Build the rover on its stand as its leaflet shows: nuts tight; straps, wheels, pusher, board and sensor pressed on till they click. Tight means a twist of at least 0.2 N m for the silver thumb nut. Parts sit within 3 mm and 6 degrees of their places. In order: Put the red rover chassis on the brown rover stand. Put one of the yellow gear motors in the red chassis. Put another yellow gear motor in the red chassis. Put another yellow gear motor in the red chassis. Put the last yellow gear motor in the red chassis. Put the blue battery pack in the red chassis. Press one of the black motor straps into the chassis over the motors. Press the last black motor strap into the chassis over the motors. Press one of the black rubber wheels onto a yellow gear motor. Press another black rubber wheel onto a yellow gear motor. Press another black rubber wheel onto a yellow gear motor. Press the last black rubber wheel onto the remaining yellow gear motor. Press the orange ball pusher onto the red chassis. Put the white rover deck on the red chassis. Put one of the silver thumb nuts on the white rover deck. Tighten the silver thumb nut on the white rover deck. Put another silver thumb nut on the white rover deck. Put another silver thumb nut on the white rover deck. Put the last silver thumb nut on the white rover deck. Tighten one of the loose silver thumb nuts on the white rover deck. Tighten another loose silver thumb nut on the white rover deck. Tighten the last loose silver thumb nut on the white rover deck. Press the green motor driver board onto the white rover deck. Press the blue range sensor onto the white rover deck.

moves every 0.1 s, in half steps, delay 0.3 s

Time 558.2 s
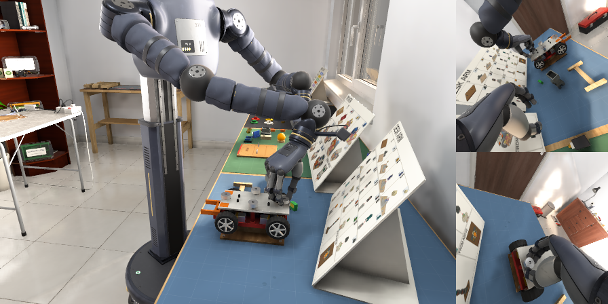C519 R533590424500600500417500444017t516533623i524567625m506563625r490543556l478542551e479524456 L556580498500600500507500600037t514480625i523427625m507427625r490460566l479461559e556540601

R500498500502422501500t500493500i500505500m500504499r500500501l500500501
R496502502503406502500t500491500m501506499r500500503l500498503
R493502503502400501500t500492501i500502500r500497505l501498505e418502431
R494500501502398501500r500498506l501498506
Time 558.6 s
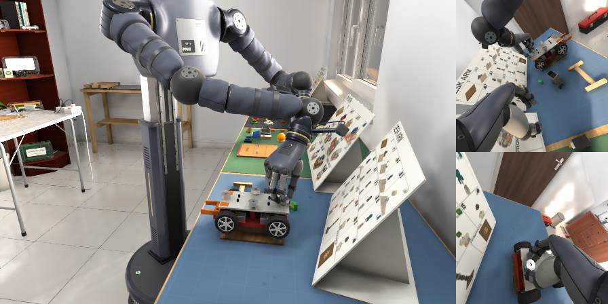C519 R534589424501600499442500418025t515529624i524571626m506568625r490543556l478542551e469526447 L556580498500600500507500600037t514480625i523427625m507427625r490460566l479461559e556539601

R497500501502398501500r500499503
R497500501500398500500r500500502
R497500501500396500500r500500502l500500502
R498498499501396498500r500499503e433464456
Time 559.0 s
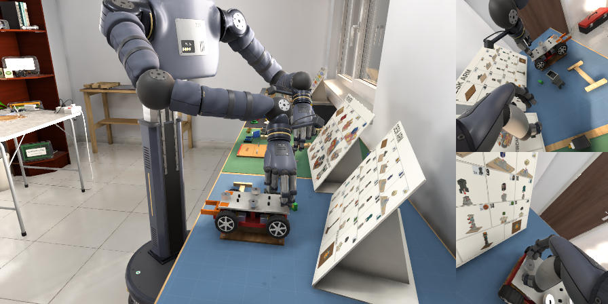C519 R533590424499600500515500401037t515521624i524573626m507573625r490540562l479540557e452525434 L556580498500600500507500600037t514480625i523427625m507427625r490460566l479461559e556539601

R499498497503398499500r500500502
R499498497503408499500r500500502
R499498497501420498500l501499501e483456478
R500498496501428498500
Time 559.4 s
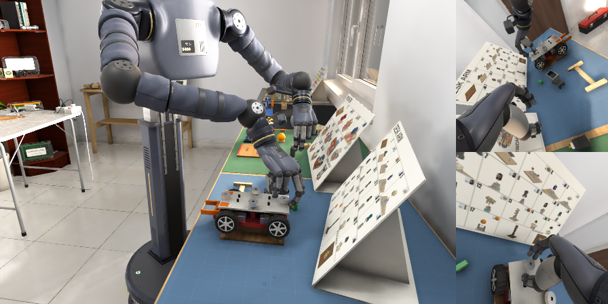C519 R533590425499600500575501433037t515521625i524573626m507573625r490540564l478540559e440520426 L556580498500600500507500600037t514480625i523427625m507427625r490460566l479461559e556539601

R501498494501438498500
R503498495501446498500
R503498495500450500500
R503498495500450500500
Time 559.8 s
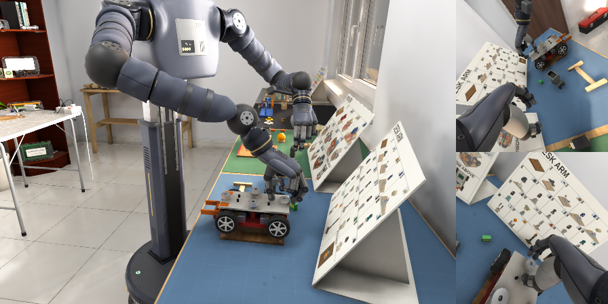C519 R532590425499600500599501487037t515521625i524573626m507573625r490540566l479539560e435511421 L556580498500600500507500600037t514480625i523427625m507427625r490460566l479461559e556539601

R501498498500444500500e509540515
R503498499500438500500e514560527
R500500500500434500500e531558533
R498502499500422500500
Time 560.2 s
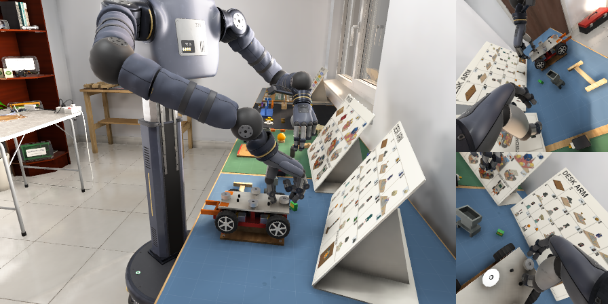C519 R533590424499600499597501526037t515521625i524573626m507573625r490540566l479539560e438508421 L556580498500600500507500600037t514480625i523427625m507427625r490460566l479461559e556539601

R501502498500410500500
R504500500500426500500
R503500502500456500500
R498502499500478500500
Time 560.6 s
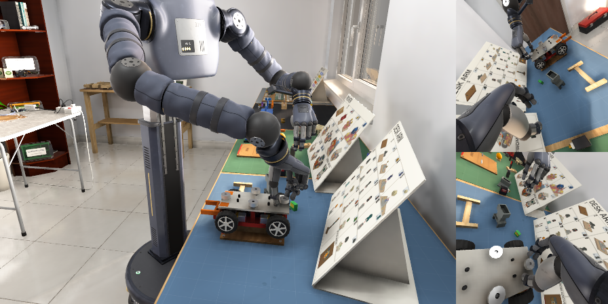C519 R533590424500600500569500572037t515521625i524573626m507573625r490540566l479539560e445519428 L556580498500600500507500600037t514480625i523427625m507427625r490460566l479461559e556539601

hold
hold
hold
R502500501
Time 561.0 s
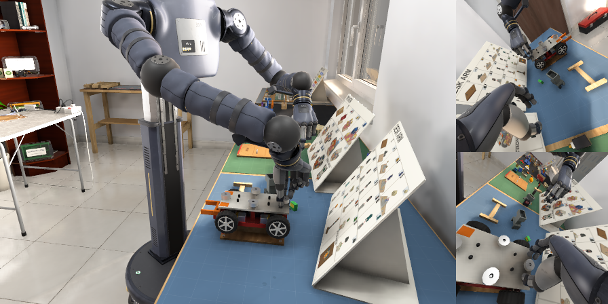C519 R533590424501600501544499590037t515521625i524573626m507573625r490540566l479539560e460518434 L556580498500600500507500600037t514480625i523427625m507427625r490460566l479461559e556539601

hold
hold
hold
hold
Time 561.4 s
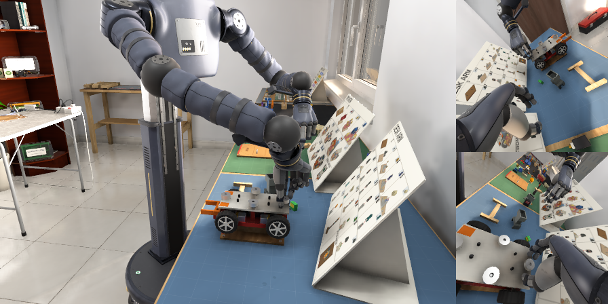C519 R533590424500600500544499590037t515521625i524573626m507573625r490540566l479539560e460518434 L556580498500600500507500600037t514480625i523427625m507427625r490460566l479461559e556539601

Rt500505500i500495500m500497501
R500500500499502502500t500511500i500489500m500489501
Rt500508500i500494500m500489501
R500500500500502500500t500505500i499493500m500494500
R500500500500506500500t500503499i499496499m500498499
R498500499500514500500t501511497i499493498m499495497r500501498l500500498
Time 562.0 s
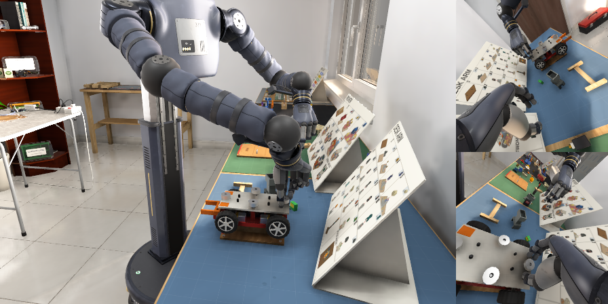C519 R533590424500600500545500590028t515526625i524568626m507570626r490540566l479539560e460518434 L556580498500600500507500600037t514480625i523427625m507427625r490460566l479461559e556539601

R498500499500532500500t501514496i499493498m499494497r500500497l501500497
R499500497498550499500t501512496i499494498r500500497
R498498499498568499500i499493498r500500497l501500497
R498498499500582500500t501512497i499492498m500494498r500500497
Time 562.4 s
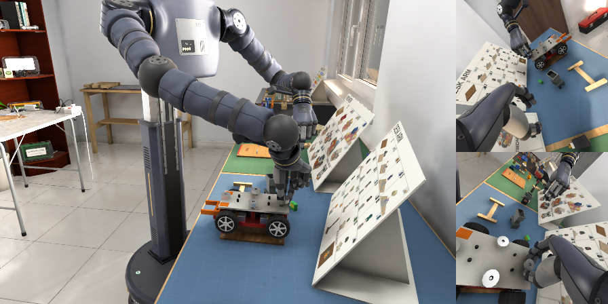C519 R533590424499600500552500585018t515530624i524563626m506563625r490540565l479539559e454519432 L556580498500600500507500600037t514480625i523427625m507427625r490460566l479461559e556539601

R500500500501580498500t501514496i498491497m500493497r500500497l500500497
R499500502501570498500t502516495i498490497m500492497r500500497e454484479
R499500502500564500500t502515495l500500498e467486485
R499500502500562500500i499491498m500493498r500501497l500501498
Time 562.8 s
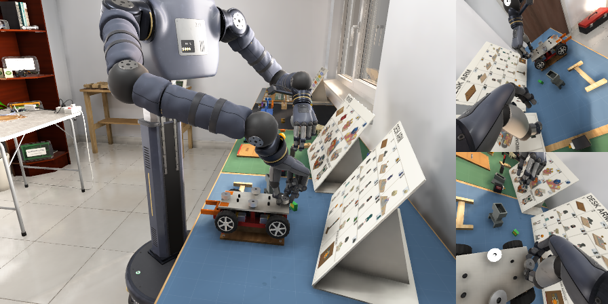C519 R533590424499600499584501554017t515531624i524563626m506563625r490540562l480539556e441520427 L556580498500600500507500600037t514480625i523427625m507427625r490460566l479461559e556539601

R499500502500562500500t502514496i498492498
R499500502500562500500
R501500503500568500500t502512497m500494498r499501499l500501499
R501500503500580500500t503511497
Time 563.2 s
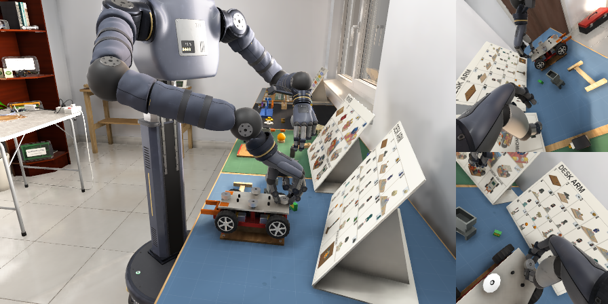C519 R533590424499600500600501507017t514531624i524562626m506563625r490540558l479539553e433518424 L556580498500600500507500600037t514480625i523427625m507427625r490460566l479461559e556540601

R502500501500590500500t503511497i499493498m500495498r500501499l500501499
R502500501500596500500t503510497r500502499l500501499
R502500501499600502500i499494498
R503500502499602502500
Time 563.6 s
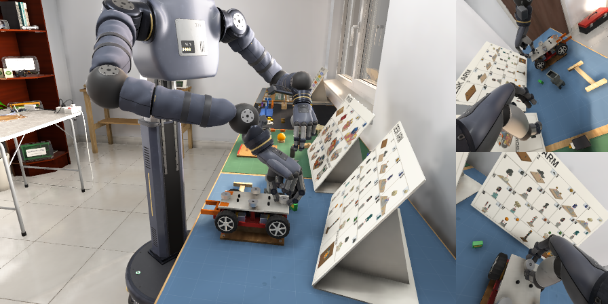C519 R533590424500600500590501456017t514531624i524563626m506563625r490541557l478541552e432524427 L556580498500600500507500600037t514480625i523427625m507427625r490460566l479461559e556540601

R503500502499602502500t502511497e582522553
R502500501499602502500t503513496i499494498
R503498502501600503500
R503498502501600503500t503514496i499494498
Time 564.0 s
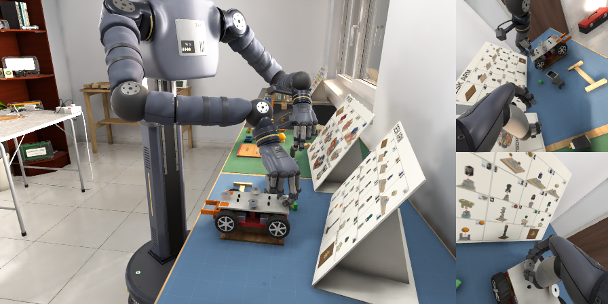C519 R533590424501600501537500407018t514530624i524562626m506563625r490543556l478542551e443534436 L556580498500600500507500600037t514480625i523427625m507427625r490460566l479461559e556540601

R503500502501598503500t504514496i499493498m499494498e594476560
R502500504501592503500t504515496e589452545
R502500504502584501500e586434536
R502498501502556501500t504514496
